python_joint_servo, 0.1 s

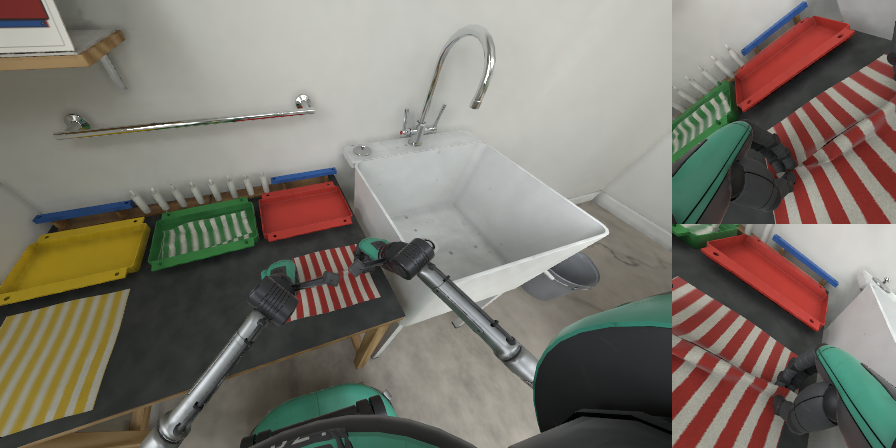R joints -4 31 -15 122 15 -64 28, 424 -184 14, 1 10 -100, 100 6 1, 1, tips 16 43 122, 23 58 124, 6 60 124, -10 43 56, -22 42 51. L joints 11 15 -46 114 -14 -79 54, 407 6 14, 3 -9 -100, -100 -6 -2, 2, tips 16 -42 121, 23 -58 124, 7 -61 124, -10 -42 56, -22 -42 51. Torso joints 250. Base. Head -14 42. Camera 131 -20 560, 64 -18 -75, -24 -97 3
right.servo_j([-0.075, 0.544, -0.261, 2.127, 0.257, -1.114, 0.489])
right.gripper.move(0.001)
right.move_thumb(0.016, 0.043, 0.122)
right.move_index(0.023, 0.058, 0.124)
right.move_middle(0.006, 0.060, 0.124)
right.move_ring(-0.010, 0.043, 0.056)
right.move_little(-0.022, 0.042, 0.051)
left.servo_j([0.193, 0.264, -0.807, 1.994, -0.239, -1.374, 0.947])
left.gripper.move(0.002)
left.move_thumb(0.016, -0.042, 0.121)
left.move_index(0.023, -0.058, 0.124)
left.move_middle(0.007, -0.061, 0.124)
left.move_ring(-0.010, -0.042, 0.056)
left.move_little(-0.022, -0.042, 0.051)
torso.move(0.250)
base.move(0.000, 0.000, 0.000)
head.move(-0.245, 0.733)

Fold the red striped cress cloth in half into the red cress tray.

right.servo_j([-0.072, 0.543, -0.262, 2.127, 0.261, -1.124, 0.490])
right.gripper.move(0.000)
right.move_thumb(0.016, 0.048, 0.120)
right.move_index(0.022, 0.054, 0.123)
right.move_middle(0.006, 0.054, 0.123)
right.move_ring(-0.011, 0.043, 0.056)
left.servo_j([0.192, 0.264, -0.806, 1.997, -0.234, -1.381, 0.944])
left.gripper.move(0.000)
left.move_thumb(0.016, -0.047, 0.120)
left.move_index(0.022, -0.055, 0.123)
left.move_middle(0.006, -0.054, 0.122)
left.move_ring(-0.011, -0.043, 0.056)
left.move_little(-0.021, -0.042, 0.051)
